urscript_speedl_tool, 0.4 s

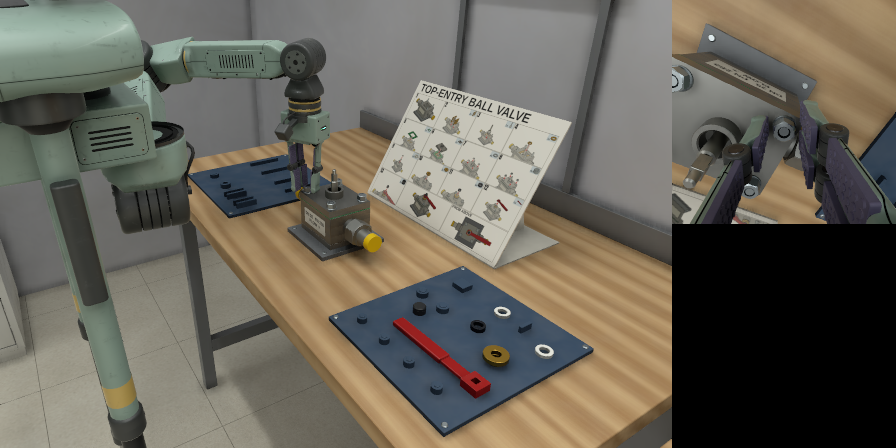R -60 422 1011, 0 100 0, -85 0 52, 26. Base. Camera 534, 0 46 89, 100 0 0

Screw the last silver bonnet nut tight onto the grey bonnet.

speedl(in_tool([-0.001, -0.005, 0.001, 0.01, -0.01, -2.05]), a=5)
rq_move(201)
set_base([0.000, 0.000, 0.000])
